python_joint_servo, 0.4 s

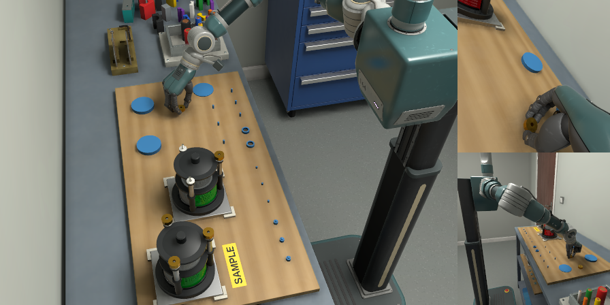R joints 75 76 -106 91 103 -24 -27, 511 -373 35, 0 0 -100, 87 49 0, 17, tips 15 29 124, 24 61 125, 6 62 125, -10 41 64, -21 40 58. Torso joints 786. Base. Camera 627 813 1088, -15 -67 -73, -97 22 0
arm.servo_j([1.310, 1.332, -1.849, 1.589, 1.798, -0.423, -0.467])
arm.gripper.move(0.017)
arm.move_thumb(0.015, 0.029, 0.124)
arm.move_index(0.024, 0.061, 0.125)
arm.move_middle(0.006, 0.062, 0.125)
arm.move_ring(-0.010, 0.041, 0.064)
arm.move_little(-0.021, 0.040, 0.058)
torso.move(0.786)
base.move(0.000, 0.000, 0.000)

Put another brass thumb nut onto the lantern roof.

arm.servo_j([1.353, 1.352, -1.837, 1.637, 1.730, -0.473, -0.391])
arm.gripper.move(0.002)
arm.move_thumb(0.016, 0.038, 0.122)
arm.move_index(0.023, 0.056, 0.124)
arm.move_middle(0.006, 0.057, 0.124)
arm.move_ring(-0.010, 0.040, 0.060)
arm.move_little(-0.020, 0.041, 0.055)
